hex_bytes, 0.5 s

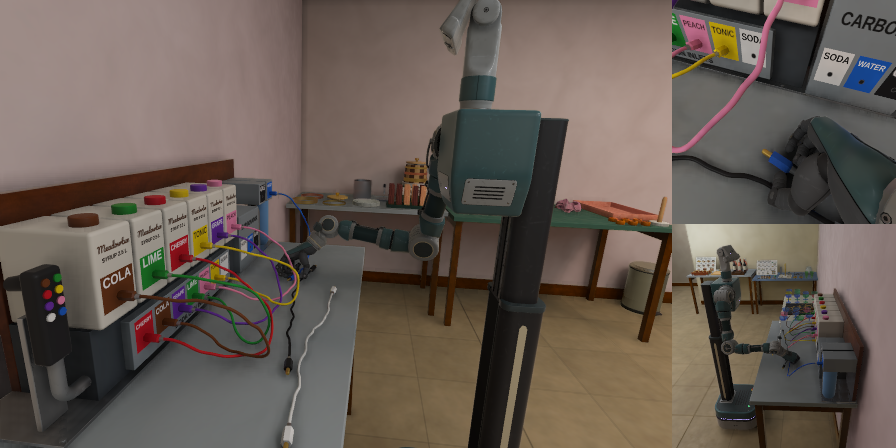R -133 472 1143, -8 89 -45, -98 0 17, 17, tips 18 25 106, 17 69 107, 7 43 75, -10 40 66, -21 39 60. Base. Camera 1290, 1 23 97, 100 -3 0

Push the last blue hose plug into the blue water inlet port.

7E57F7807767802921E678098387FB8067C1808800800800800800800800800800800800800
